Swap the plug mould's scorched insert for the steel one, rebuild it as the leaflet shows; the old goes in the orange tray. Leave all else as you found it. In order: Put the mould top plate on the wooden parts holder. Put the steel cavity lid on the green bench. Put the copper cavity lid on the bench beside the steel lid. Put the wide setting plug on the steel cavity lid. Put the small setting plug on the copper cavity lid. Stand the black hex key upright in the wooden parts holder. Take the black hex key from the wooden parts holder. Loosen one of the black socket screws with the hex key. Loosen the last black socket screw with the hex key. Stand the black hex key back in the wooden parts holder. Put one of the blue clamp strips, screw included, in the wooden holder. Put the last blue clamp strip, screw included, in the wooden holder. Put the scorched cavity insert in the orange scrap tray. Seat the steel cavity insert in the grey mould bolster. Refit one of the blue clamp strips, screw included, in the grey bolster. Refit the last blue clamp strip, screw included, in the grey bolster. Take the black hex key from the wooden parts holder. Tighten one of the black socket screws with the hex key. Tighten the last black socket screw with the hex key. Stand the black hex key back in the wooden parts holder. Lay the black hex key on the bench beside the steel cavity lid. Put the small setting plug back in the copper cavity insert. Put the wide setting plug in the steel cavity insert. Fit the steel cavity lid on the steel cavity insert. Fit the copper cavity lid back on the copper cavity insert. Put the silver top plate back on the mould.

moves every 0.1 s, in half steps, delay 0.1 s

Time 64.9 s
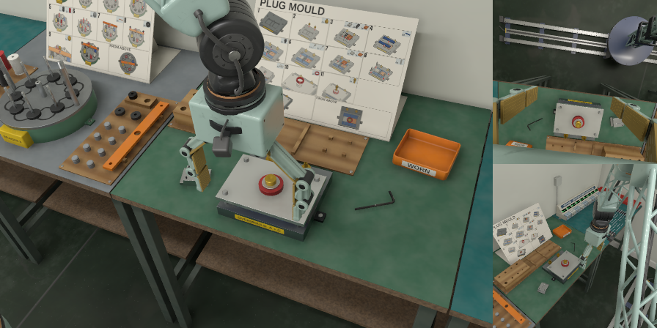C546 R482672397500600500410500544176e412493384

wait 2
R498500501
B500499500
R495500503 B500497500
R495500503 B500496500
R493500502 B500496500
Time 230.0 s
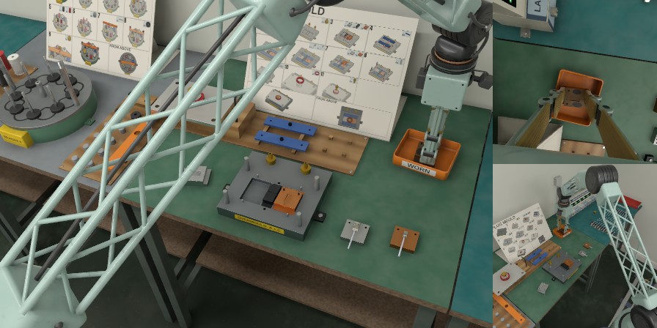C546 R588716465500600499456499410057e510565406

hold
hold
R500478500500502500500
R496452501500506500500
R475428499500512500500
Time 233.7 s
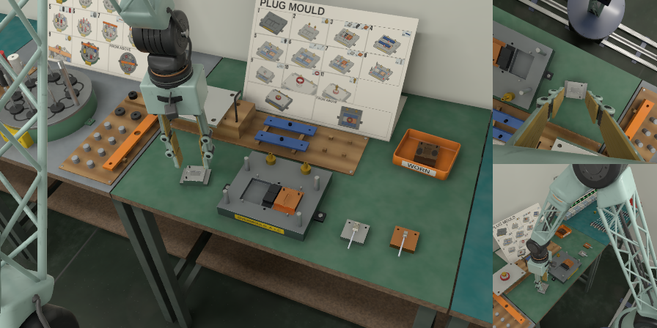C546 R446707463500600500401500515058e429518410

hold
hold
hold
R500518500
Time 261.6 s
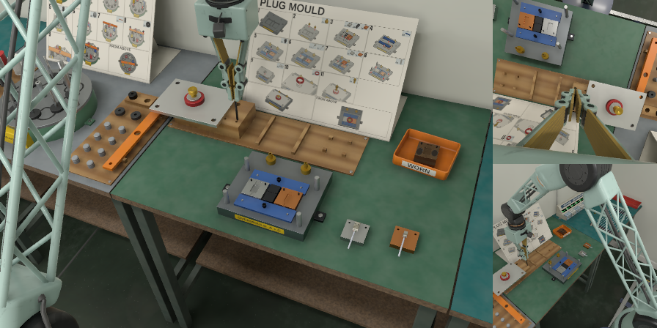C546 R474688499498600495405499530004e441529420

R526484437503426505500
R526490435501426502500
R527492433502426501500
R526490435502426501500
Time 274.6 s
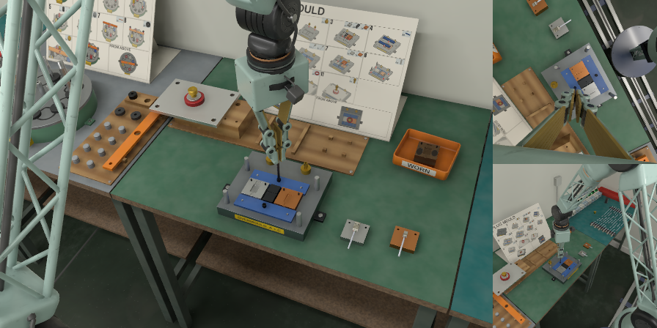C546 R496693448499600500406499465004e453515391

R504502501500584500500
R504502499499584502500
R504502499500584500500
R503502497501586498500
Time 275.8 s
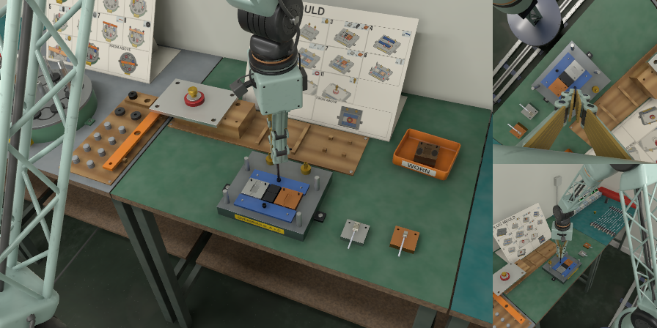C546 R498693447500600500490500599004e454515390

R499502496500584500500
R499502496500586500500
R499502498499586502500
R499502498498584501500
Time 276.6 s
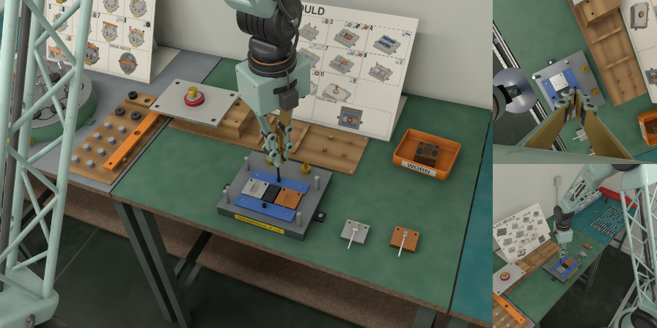C546 R497693446500600501590500544004e453514389

R496502501500584500500
R496502501500584500500
R498502499502586501500
R498502501499572502500
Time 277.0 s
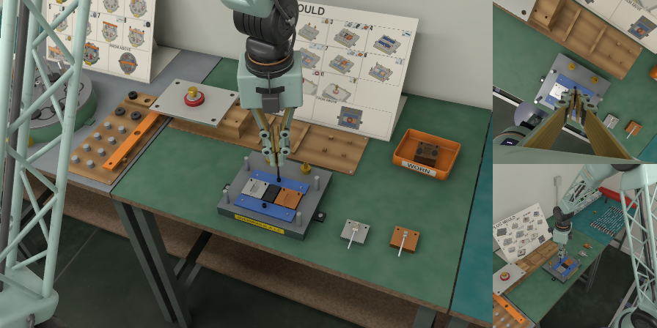C546 R496693446501600500599499485004e452514390

R499502502499542502500
hold
R500502500
hold
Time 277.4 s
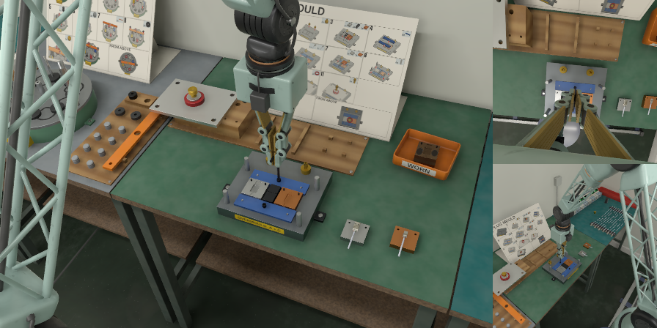C546 R496693446500600500588500453004e453514390

R500500500500496500500
R500492500500490500500
R500488500500474500500
R502490499500448500500
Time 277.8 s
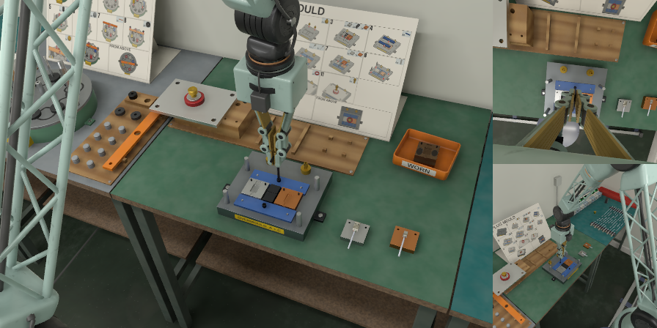C546 R496693446500600500589500455004e453514389

R504496499500426500500
R504500499500418500500
R502498501500416500500
R504500501500418500500
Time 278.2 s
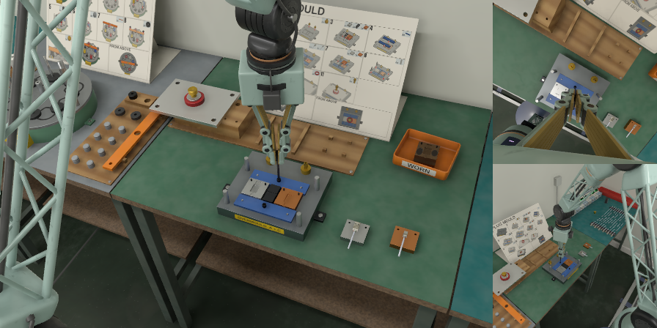C546 R496692446500600500600500500004e452514389

R504500501500416500500
R504500501500414500500
R501500502500414500500
R501500502500414500500
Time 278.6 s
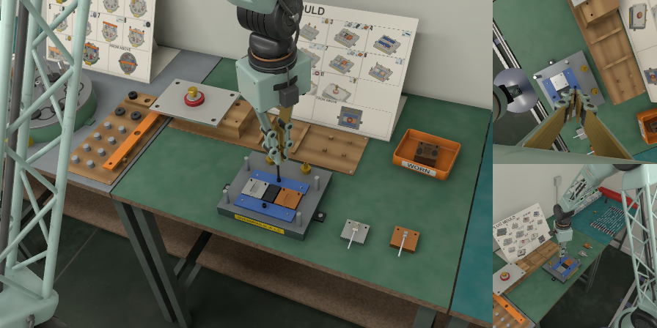C546 R497692446500600500582500557004e453514389

R503500503500414500500
R503500503500414500500
R501500504500414500500
R499500504500414500500
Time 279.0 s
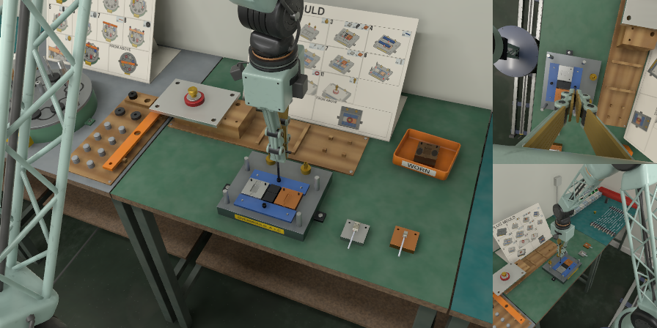C546 R498691446500600500534500594004e453514389

R499500504500414500500
R499500504502412501500
R499500504502414501500
R499500502500414500500
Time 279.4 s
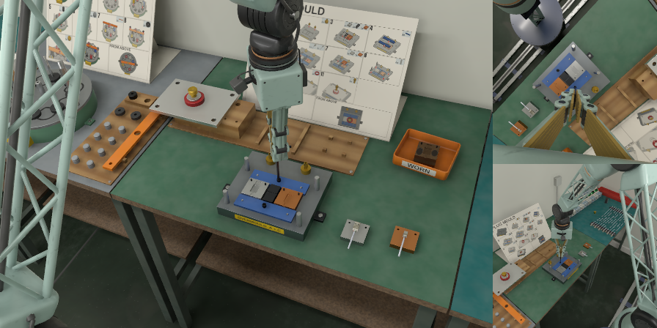C546 R497692447500600500473500596004e453514390

R499500502500414500500
R497500503500412500500
R497500503500414500500
R497500503500414500500
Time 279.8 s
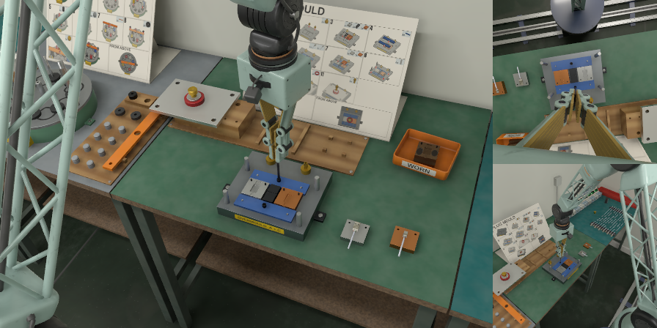C546 R497692448500600500422500562004e453514390

R498500501500414500500
R496498501500414500500
R496500499500414500500
R496500499500414500500
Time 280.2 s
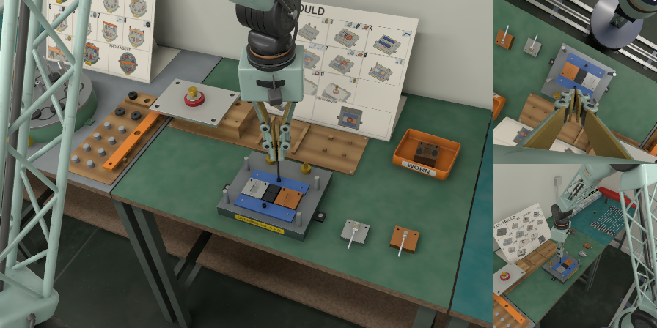C546 R497692448500600500400500505004e452514390

R496500499502414501500
R496500499500412500500
R497500497500414500500
R497500497500414500500
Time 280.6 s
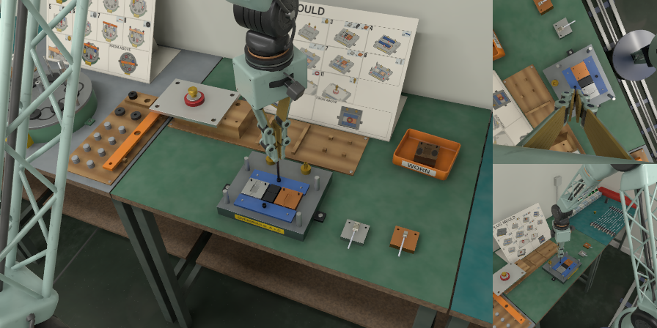C546 R496691448500600500416500445004e452514390

R499500496500414500500
R499500496500414500500
R499502496500416500500
R499502498500416500500
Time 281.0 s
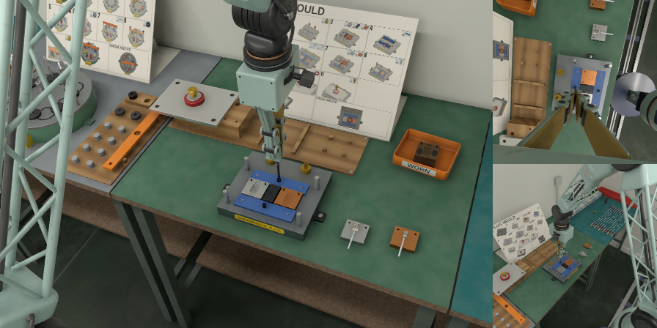C546 R495692447500600500463500407004e451514389

R501506498500430500500
R501510498500462500500
R500510500
R500506500
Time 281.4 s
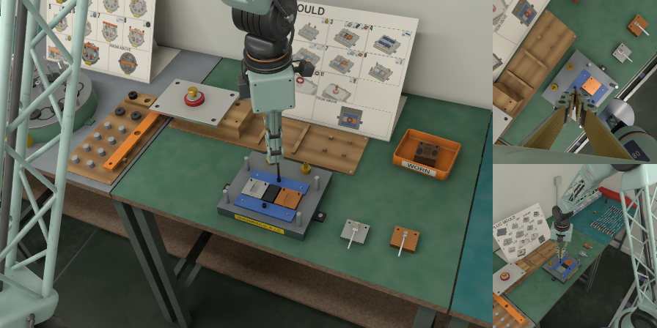C546 R495693447500600500510500400004e452514390

hold
hold
R499502502500534500500
R501502504500568500500
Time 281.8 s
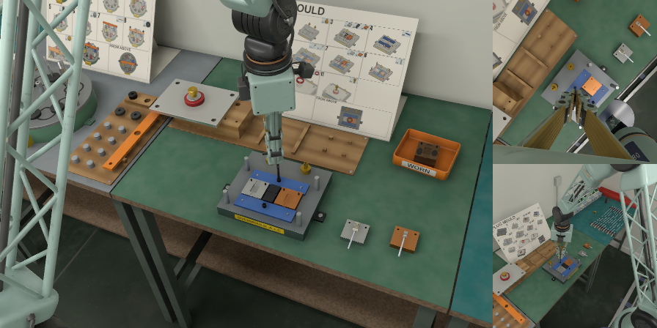C546 R495693447500600500510500400004e452514390

R501502504500584500500
R501502504499584502500
R501502502500586500500
R501502502500580500500
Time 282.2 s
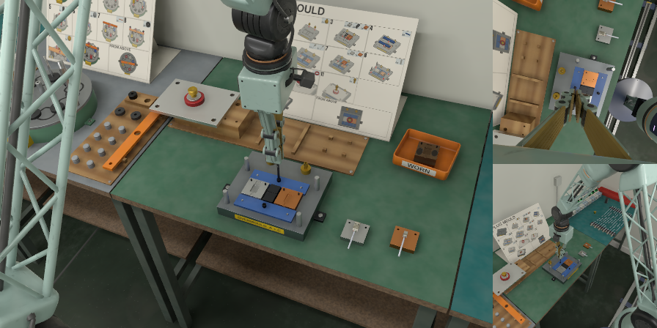C546 R495693448500600500459500409004e452515391

R502502501500558500500
R502502501502540501500
R502502501502530501500
R500502500501528498500
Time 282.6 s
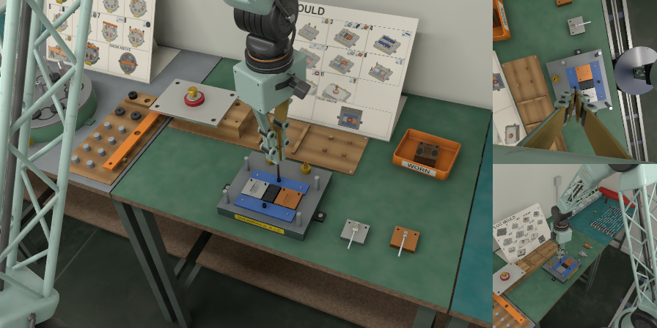C546 R496693448500600500423500436004e453515391

R502502501498528499500
R502502501500530500500
R502502501502528501500
R500502500500528500500
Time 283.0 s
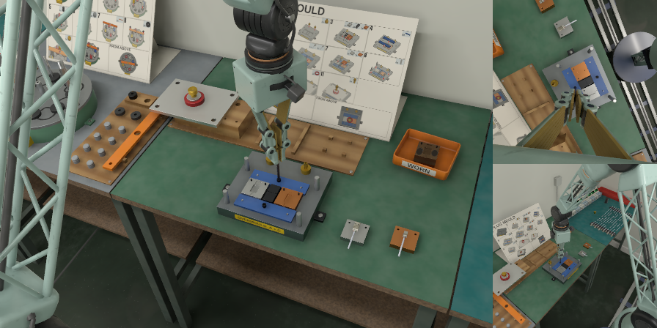C546 R496693448500600499412500453004e453515391

R502502501498542499500
R502502501498564499500
R502502499502580499500
R502502499502584499500
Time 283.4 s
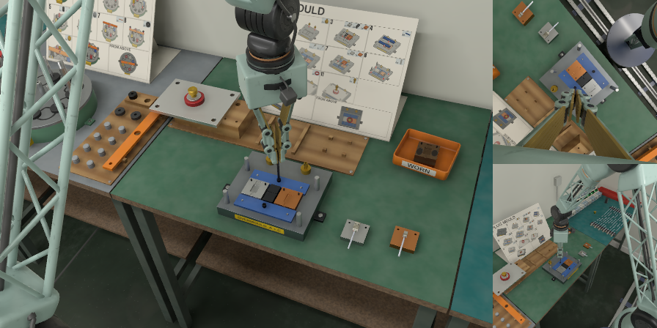C546 R496693448500600499402500483004e453515391

R504502499500586500500
R504502501498586501500
R504502499498584501500
R502502499500584500500
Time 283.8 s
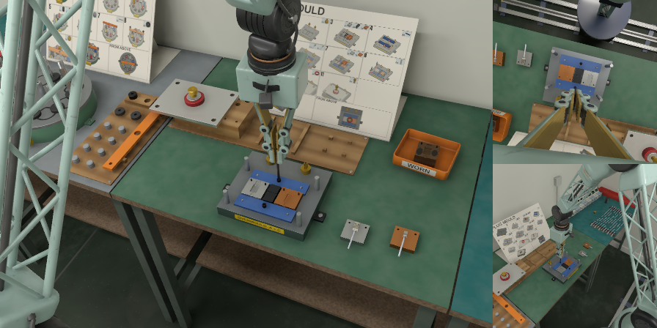C546 R497693448500600500409500542004e453515391

R501502496501584498500
R501502496501584498500
R501502496500584500500
R503502497499584502500
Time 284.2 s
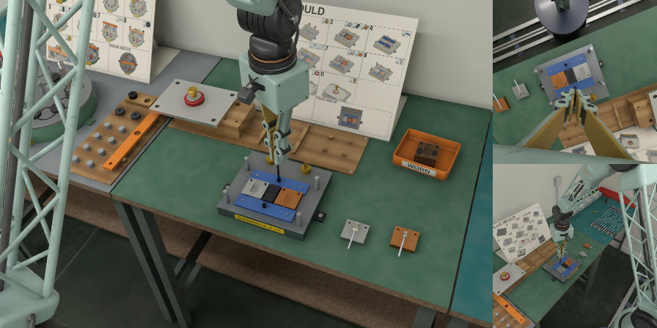C546 R497693448500600500450500586004e453515391

R501502498499584502500
R501502498498584499500
R499502496499584498500
R499502496500584500500
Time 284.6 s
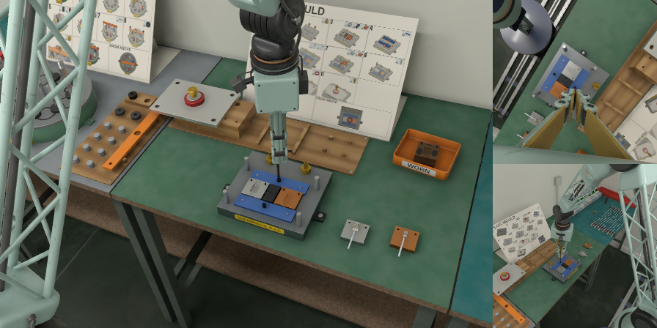C546 R498693447500600500508500600004e454515390

R499502496502584501500
R499502498500586500500
R497502497498586499500
R498502499498584501500
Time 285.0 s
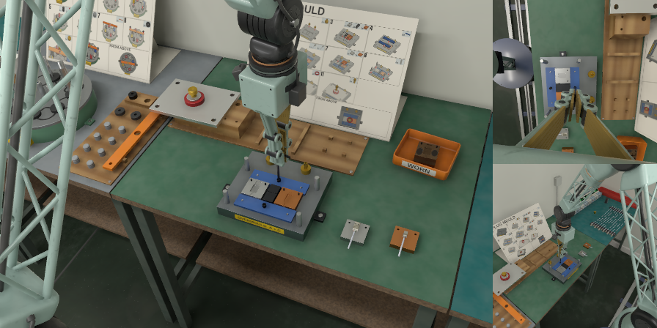C546 R497693446500600501564499577004e453514390

R496502499499584502500
R496502499501584502500
R496502499500586500500
R496502499500586500500
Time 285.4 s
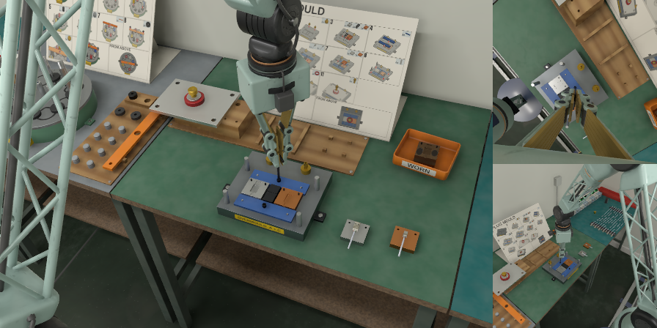C546 R497694446500600500596500527004e453514390

R498502501499584502500
R498502501500584500500
R498502501500566500500
R498502501500534500500
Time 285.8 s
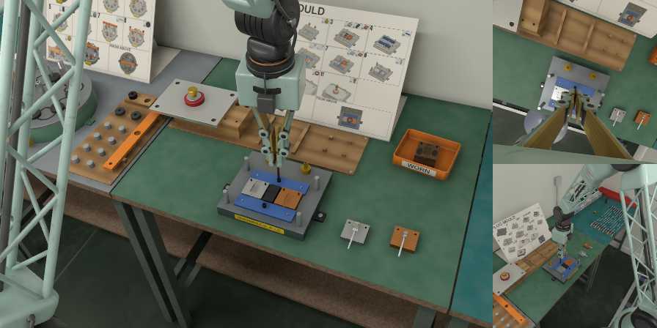C546 R496694446500600500594500467004e453514390

hold
hold
hold
R500496500500494500500
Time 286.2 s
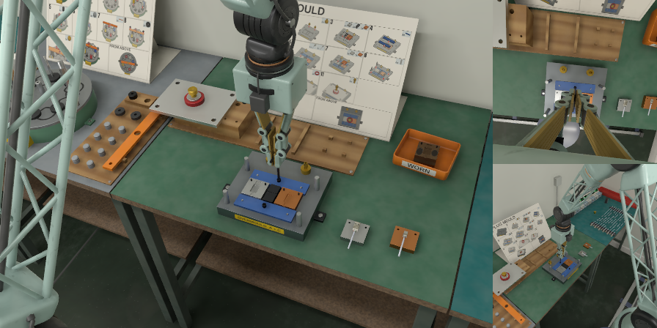C546 R496694446500600500588500453004e453514390

R500490500500482500500
R502488501500456500500
R504494501500430500500
R504498499500418500500
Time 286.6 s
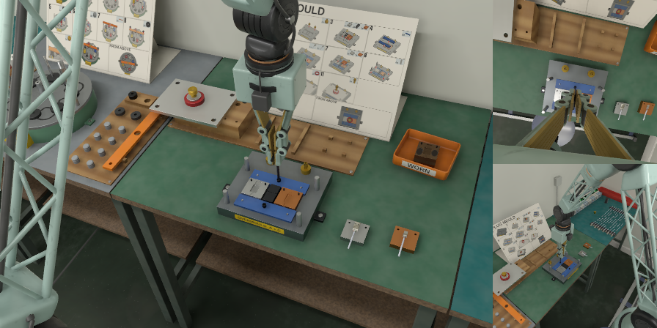C546 R496692446500600500594500467004e452514389

R504500499500416500500
R504500501500418500500
R504500501500416500500
R504500501498416499500
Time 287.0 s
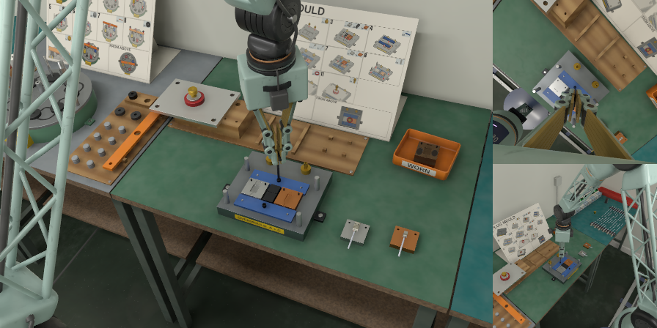C546 R497692446500600500597500525004e452514389

R502500501500416500500
R501500502500414500500
R501498502500414500500
R503500505500414500500
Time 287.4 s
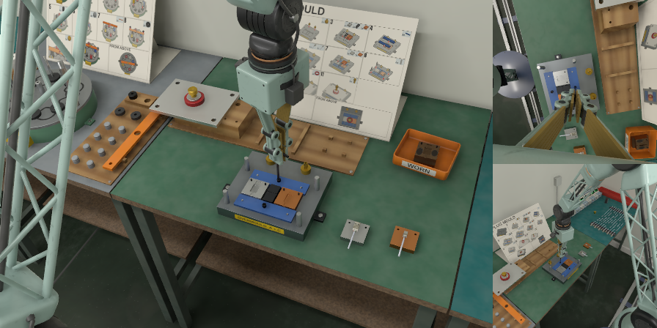C546 R497692446500600500565500576004e453514389

R501500502500414500500
R501500502500412500500
R499500504500412500500
R499500504500414500500
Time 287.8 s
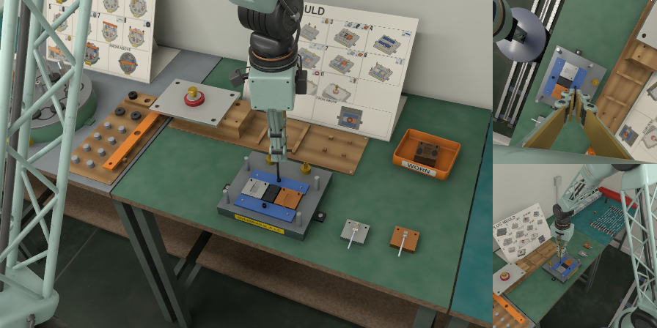C546 R498692447500600500508500600004e453514389

R499500504500414500500
R499500504500414500500
R499500504500414500500
R497500503500414500500
